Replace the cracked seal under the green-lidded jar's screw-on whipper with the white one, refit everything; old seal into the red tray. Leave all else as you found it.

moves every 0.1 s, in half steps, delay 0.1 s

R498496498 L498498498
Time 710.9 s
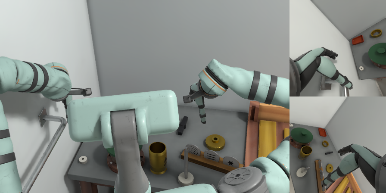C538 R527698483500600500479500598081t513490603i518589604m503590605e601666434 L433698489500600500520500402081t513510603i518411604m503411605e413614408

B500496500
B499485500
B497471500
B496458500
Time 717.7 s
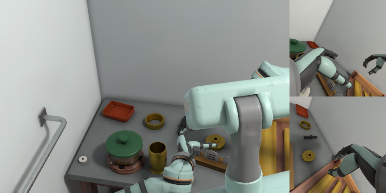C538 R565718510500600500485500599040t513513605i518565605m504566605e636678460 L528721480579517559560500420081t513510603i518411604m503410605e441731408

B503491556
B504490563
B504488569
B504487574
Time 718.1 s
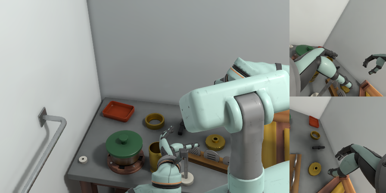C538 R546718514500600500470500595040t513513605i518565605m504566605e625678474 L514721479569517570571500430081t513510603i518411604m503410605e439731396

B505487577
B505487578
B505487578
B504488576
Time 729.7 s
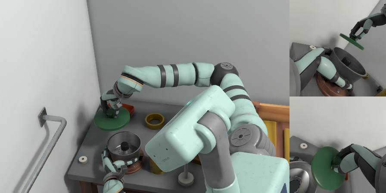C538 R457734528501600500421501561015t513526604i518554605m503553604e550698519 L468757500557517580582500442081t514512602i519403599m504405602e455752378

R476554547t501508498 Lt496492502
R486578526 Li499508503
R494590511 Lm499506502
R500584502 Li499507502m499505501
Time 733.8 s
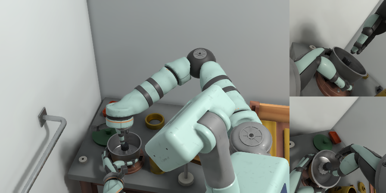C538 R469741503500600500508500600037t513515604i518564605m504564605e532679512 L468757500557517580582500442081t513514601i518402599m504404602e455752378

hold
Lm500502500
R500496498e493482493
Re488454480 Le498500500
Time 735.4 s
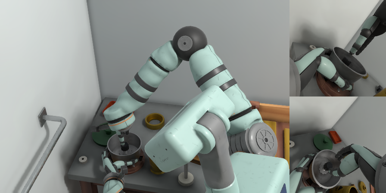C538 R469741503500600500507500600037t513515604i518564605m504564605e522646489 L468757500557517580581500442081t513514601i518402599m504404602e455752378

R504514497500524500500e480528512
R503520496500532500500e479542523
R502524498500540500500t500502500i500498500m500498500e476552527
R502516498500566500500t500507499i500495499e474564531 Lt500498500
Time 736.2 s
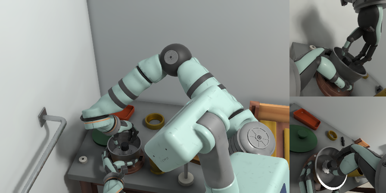C538 R470748503500600500588500547033t513517604i518562605m504562605e512665495 L468757500557517580582500442081t513513601i518402599m504404602e455752378

R502502498500608500500
R502502498500606500500
R502502498500606500500
R502502498500608502500
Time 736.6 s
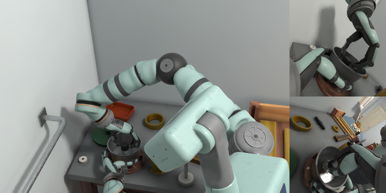C538 R470749503500600500594500467034t513516604i518563605m504562605e512674500 L468757500557517580582500442081t513513601i518402599m504404602e455752378

R502500498500608502500
R502500498500606500500
R502502498500608500500
R502502498500608502500
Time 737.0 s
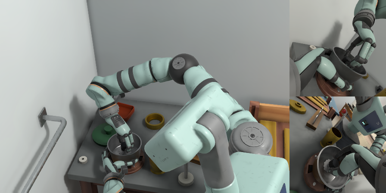C538 R470749503500600500549500413034t513516604i518563605m504562605e520679507 L468757500557517580582500442081t513513601i518402599m504404602e455752378

R502500498500608502500e582500533
R503500496500608502500
R503502496500610502500
R503500496502608502500 Lt500498501
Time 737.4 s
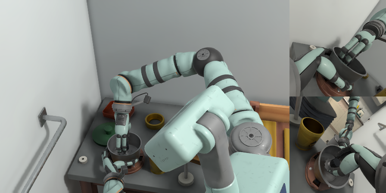C538 R470751503501600500469500405034t513516604i518563605m504562605e538679514 L468757500557517580582500442081t513513601i518402599m504404602e455752378

R501500496502604502500t500503500i500497500m500498500
R501498494500582502500t500505500i500495500m500496500
R501498494499554504500i500495500m500495500e519478494
R501496496500528502500t500504500i500495500m500496500
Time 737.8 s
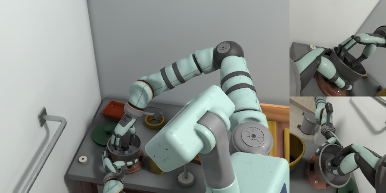C538 R470751503501600500415500447028t513519604i518559605m504560605e553675515 L468757500557517580582500442081t513513601i518402599m504404602e455752378

R501496496t500504500i499500500m500496500
Rt500504500i500501500m500495500
Rt500501500m500501500
R502496498502494500500t501511497i500490498m500497499
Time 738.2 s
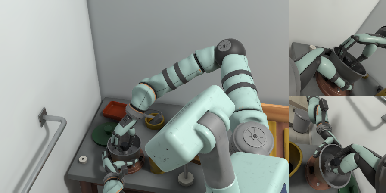C538 R470751503500600500411500453023t513522605i518559606m504556606e554673515 L468757500557517580581500442081t513513601i518402599m504404602e455752378

R502498498502464500500t502521493i499483495m500493497 Lm500502500
R500498498500436500500t502519493i499485495m500492497
R500496498500436500500t501521492i499483495m500492497
R501496496500450500500t499524491i500481494m501492497
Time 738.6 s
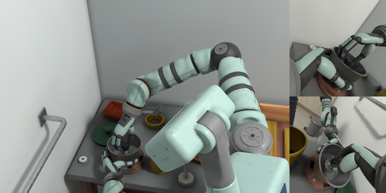C538 R470751504500600500430500429019t517525604i517558605m503555605e551676516 L468757500557517580581500442081t513513601i518402599m504404602e455752378

R503496496500470500500t497526489i500478492m501492497
Rt496529486i500476490m501491496 Li500502501
Rt495529486
Rt494529486i499477491
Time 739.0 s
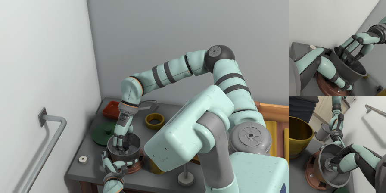C538 R469751504500600500444500417017t519526604i518557605m503554604e547679516 L468757500557517580582500442081t513514601i518402599m504404602e455752378

hold
R503496496500494500500
R503496496500486500500t493528486
R503496496502472500500
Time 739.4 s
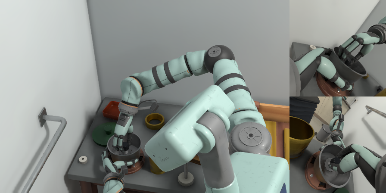C538 R470751504500600499446499416017t519526604i516557605m502554604e547679516 L468757500557517580582500442081t513514601i518402599m504404602e455752378

R503496496502462500500
R503496496500474500500t493526488i501478492m502492497
R500496498t495521492i501482494m501492497
R500496498502498500500t498525489i501481493m501491496 Lm499502501
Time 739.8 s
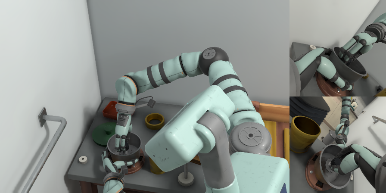C538 R470751503500600499464499407019t511524604i516556605m503556605e543680516 L468757500557517580582500442081t513513601i518402599m504404602e455752378

Rt501528487i500480492m501489495
R498496498502494500500t503529487
R498496500502458500500t504528488i499482493m500489496
R498496500502418500500t504527489e420506479
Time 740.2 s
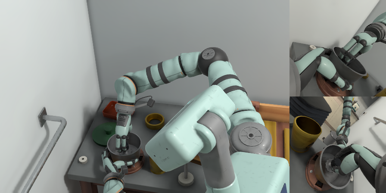C538 R470751503500600500477500403018t508524603i519555605m504556605e539681515 L468757500557517580582500442081t513513601i518401599m503404602e455752378

R498496498500400500500t505527489i499483494
R499496496502396500500t505526489i498484494m500490496
R501496496502394500500
R501496496502394500500t506526489
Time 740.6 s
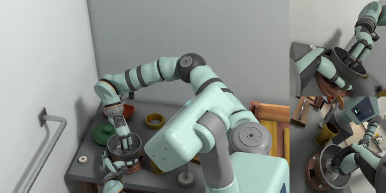C538 R470751504499600499543500410018t508524603i520554605m504556605e526681510 L468757500557517580582500442081t513513601i518402599m503404602e455752378

R501496496502396500500
R501496496502396500500
R503496496502394500500e457470458
R503496496504394501500
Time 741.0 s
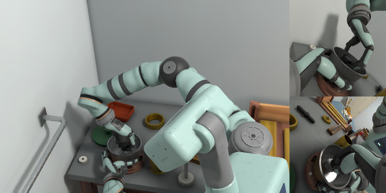C538 R469751503499600498594500466018t510524604i520554605m503555604e513678502 L468757500557517580582500442081t513513601i518402599m503404602e455752378

R503496496504394501500t505527489
R504496499502394500500
R504496499502396500500
R504496499502396500500
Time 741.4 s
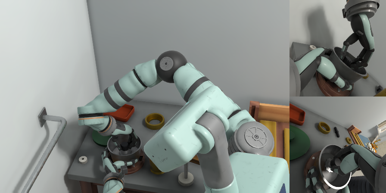C538 R469751503500600499586500552019t512523604i520554605m503555604e511667496 L468757500557517580581500442081t513513601i518402599m503404602e455752378

R504496499502394500500t504527489i497484494m501493497
R504496501500394500500
R504496501500396500500e551488529
R504496501500396500500
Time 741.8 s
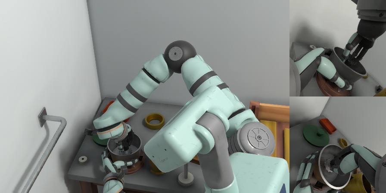C538 R469751503501600500533500594019t514523604i517555605m504554604e517662497 L468757500557517580581500442081t513513601i518402599m503404602e455752378

R504496501500394502500
R504496499500394502500e583514545
R503498496500394500500e598534555
R502496498500396502500e599542547
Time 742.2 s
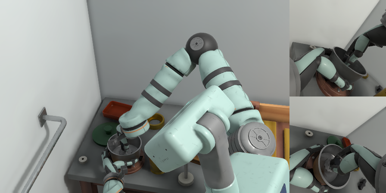C538 R469751503501600500447501585019t515523604i517555605m504554604e537664508 L468757500557517580581500442081t513513601i518402599m503404602e455752378

R504496499500396502500e596542537
R504496499500398502500t499521493i500487496m500495499e583542527
R502496498500418502500t499507499i500495499m500498500
R502496498498444502500t500499500i499500500m500500499
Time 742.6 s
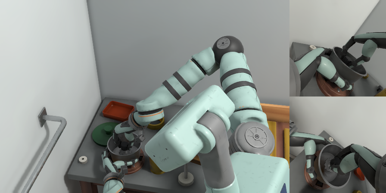C538 R470751503501600501405500530020t515523604i518556605m504555605e554671514 L468757500557517580581500442081t513513601i518402599m503404602e455751378

R502496498498470502500t500498500i499501500m500501500 Lm500502500
Rt499498500i500501500m500502500
Rt499497500i500501500m500502500
Rt499497500i500502500m500503500
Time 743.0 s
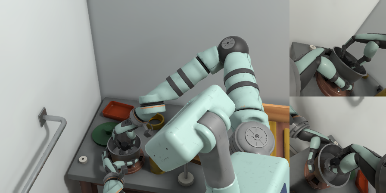C538 R470751504500600500402500518025t516521604i517559606m504557605e556671514 L468757500557517580581500442081t513513601i518402599m503404602e455752378

hold
Rm500501500
R501496496t499499500
R501496494t498499500m500501500
hold
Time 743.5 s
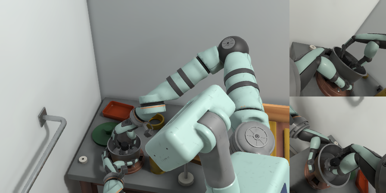C538 R470751503500600500402500518029t515518604i517561606m504559605e556670514 L468757500557517580581500442081t513513601i518402599m503404602e455752378

hold
Rt499500500m500501500
Ri501500500m500501501
R502498498500524498500
R502498498500570498500
R501496496502600500500
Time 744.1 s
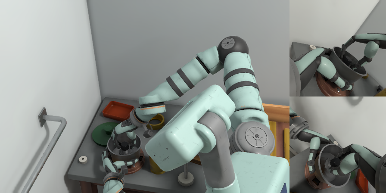C538 R470751503501600500403501525030t513518604i518561606m504561605e555671514 L468757500557517580581500442081t513513601i518402599m503404602e455752378

R499494496502610502500
R498494498502612500500e402486477
R500496498502612500500
R500494498502610500500
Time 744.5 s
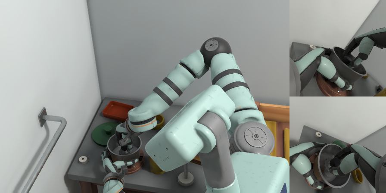C538 R470751503500600499459501591030t513518604i518561606m504561606e535669510 L468757500557517580581500442081t513513601i518402599m503404602e455752378

R501496496502610498500
R503496496500612498500
R503496496500612500500
R503496496500610498500
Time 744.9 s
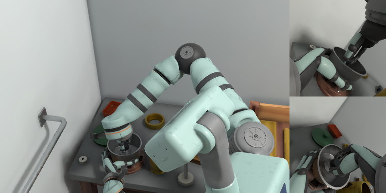C538 R470751503500600500531500595030t513518604i518561606m504561606e523670505 L468757500557517580581500442081t513513601i518402599m503404602e455752378

R500498498500610498500
R500496498500610500500
R502496498500608500500
R502498498500608500500
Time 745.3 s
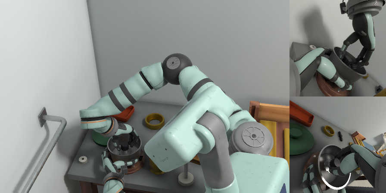C538 R470751503500600499592500540030t513518604i518561606m504561606e514676502 L468757500557517580581500442081t513513601i518402599m503404602e455752378

R502498498500608500500
R502496498500608500500
R502496498500608500500
R502498498500608500500
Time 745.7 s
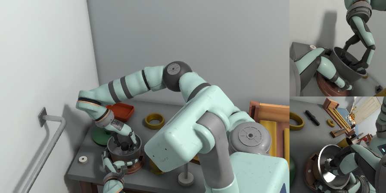C538 R469751503500600500587500450030t513518604i518561606m504561606e518687508 L468757500557517580581500442081t513513601i518402599m503404602e455752378

R504498499500610500500
R504498499500610500500
R502496498502610502500
R500496498502610502500
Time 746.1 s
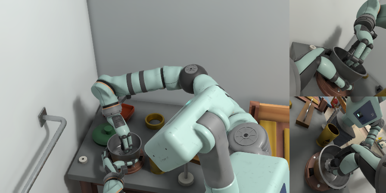C538 R470751504500600500521500402030t513518604i518561606m504561606e535695516 L468757500557517580581500442081t513513601i518402599m503404602e455752378

R501496496500610502500
R501496496500610502500
R503496496500610502500
R501496496500596502500t500504501i500494500m500494500
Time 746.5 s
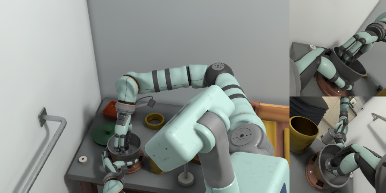C538 R470751504501600500441501419030t513518604i518561606m504561606e555695519 L468757500557517580581500442081t513513601i518402599m503404602e455752378

R501494494499568504500i500498500
R501496494500540502500t500505500m500494499
R501496496500518502500t500506499m500499499
Rt499506499
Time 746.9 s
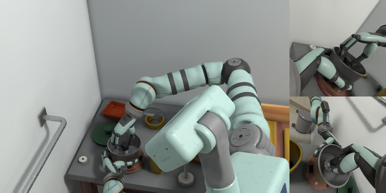C538 R470751503500600500412500453023t513522605i518559606m504556606e561693519 L468757500557517580581500442081t513513601i518402599m503404602e455752378

Rt500508498i499493499m500496499
Rt501516495i499487497m500492498
R500498498502474498500t502519494i499486496m500491497
R502498498502430498500i499486496
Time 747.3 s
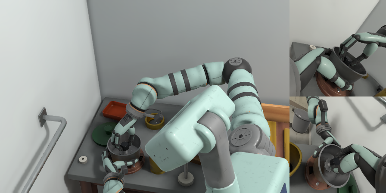C538 R470751503499600500411499454020t513523605i518557606m504556605e561693519 L468757500557517580581500442081t513513601i518402599m503404602e455752378

R502496498500400500500t501519494
R500496498500390500500t501521492i500484495m500492497
R500496498500388500500t501523491i500483494m501491497
R503496496500388500500t501526489i500481493m501490496
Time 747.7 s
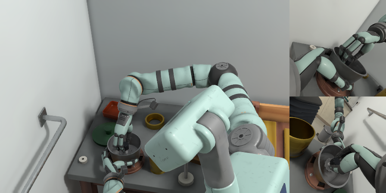C538 R470751504500600500458500409019t514524604i517557606m503555605e549697519 L468757500557517580581500442081t513513601i518402599m503404602e455752378

R503496496502390500500t501525490
R503496496502390500500t501523491i499483494
R504496497502388500500t502521492i499485495m500491497
R504496497500388500500t502520493i499486496m500492497
